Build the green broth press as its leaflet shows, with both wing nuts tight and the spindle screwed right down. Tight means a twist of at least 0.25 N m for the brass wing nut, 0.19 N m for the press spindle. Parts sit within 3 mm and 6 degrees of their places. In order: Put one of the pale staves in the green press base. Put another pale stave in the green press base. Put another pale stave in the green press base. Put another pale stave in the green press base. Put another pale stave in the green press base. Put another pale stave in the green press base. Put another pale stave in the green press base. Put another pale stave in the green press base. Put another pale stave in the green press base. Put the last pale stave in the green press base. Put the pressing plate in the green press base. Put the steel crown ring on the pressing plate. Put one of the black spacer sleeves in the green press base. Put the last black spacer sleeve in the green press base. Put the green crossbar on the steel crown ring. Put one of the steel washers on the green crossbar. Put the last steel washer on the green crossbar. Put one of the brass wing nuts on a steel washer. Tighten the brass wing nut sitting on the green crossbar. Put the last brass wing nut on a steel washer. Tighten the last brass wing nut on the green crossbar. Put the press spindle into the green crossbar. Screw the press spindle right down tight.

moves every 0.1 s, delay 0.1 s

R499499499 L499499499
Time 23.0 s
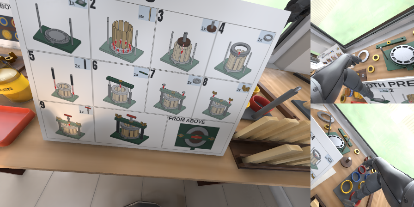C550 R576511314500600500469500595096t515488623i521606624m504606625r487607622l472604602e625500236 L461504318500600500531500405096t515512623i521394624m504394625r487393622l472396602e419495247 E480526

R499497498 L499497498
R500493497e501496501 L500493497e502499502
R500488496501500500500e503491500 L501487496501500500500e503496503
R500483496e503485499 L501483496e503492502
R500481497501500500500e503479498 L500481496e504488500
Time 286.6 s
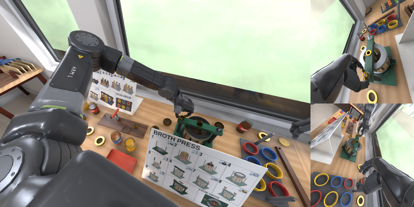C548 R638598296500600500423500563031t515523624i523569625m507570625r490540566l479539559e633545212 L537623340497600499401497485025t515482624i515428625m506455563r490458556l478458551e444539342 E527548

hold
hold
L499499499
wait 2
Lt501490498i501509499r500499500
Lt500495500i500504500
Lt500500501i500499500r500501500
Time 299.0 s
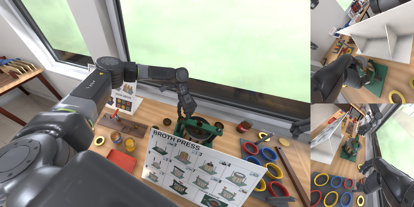C548 R637598296500600500423500563031t515523624i523569625m507570625r490540566l479539559e633544211 L537625341501600501452500588007t524468623i515435625m506457572r490459565l479460558e457559343 E527548

hold
L499499499500494500500t492505501
L498498499500486500500t492506502i500498501m500500501
L498497500500481499500t492506501i500496501r500501501l500501501e483494501
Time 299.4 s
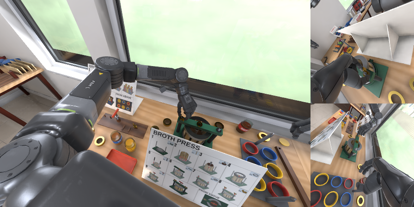C548 R637598296500600500423500563031t515523624i523569625m507570625r490540566l479539559e633545212 L537625340500600501445500583009t523469624i515435625m506457573r490459565l479460559e454558343 E527548

L499497500500480499500t492506501i500496501m500500502
L500497500500481499500t494504500i500497500
L500497500500482500500t495503500
L499489500500488500500t496509500i500494500
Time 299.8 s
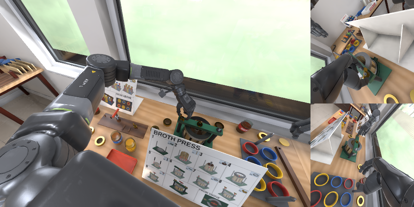C548 R638598296500600500423500563031t515523624i523569625m507570625r490540566l479539559e633545212 L537625341500600501425500566017t516475624i515431625m506457574r490460566l479461559e448556343 E527548

L498479500t496515499i500489500e493487500
L493470500t497515499e492484500
L485470501t501506500e486482499
L469488503500501500500t502499501
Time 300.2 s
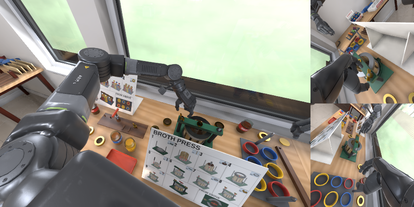C548 R637597296500600500423500563031t515523624i523569625m507570625r490540566l479539559e633544212 L535614341500600501422500562037t513490624i515420626m506457574r490460566l479461559e444549343 E527548

L454512505499502500500
L442533507499502500500
L439538507499503500500e457516489
L440538507500503500500
